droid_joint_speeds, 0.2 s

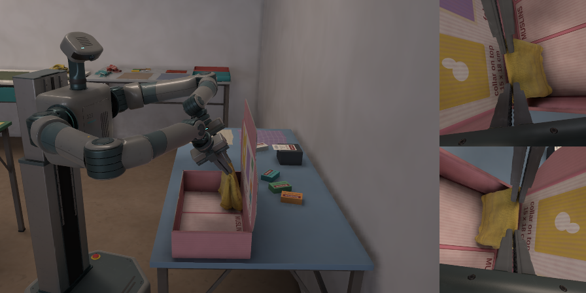R joints 94 36 -91 106 -98 50 -40, 674 -10 163, 35 56 -75, 80 24 55, 3. L joints 101 33 -96 120 -119 77 15, 650 75 163, 59 -13 -80, -80 -24 -55, 5. Torso joints 612. Base. Camera 987 -1323 752, -24 91 -34, 96 26 3

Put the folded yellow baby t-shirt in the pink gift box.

[-0.01, 0.00, -0.04, 0.04, 0.11, 0.13, 0.03, 1.00, -0.08, 0.01, 0.02, 0.07, 0.08, -0.01, 0.07, 0.97, 0.000, 0.000, 0.000, 0.00]
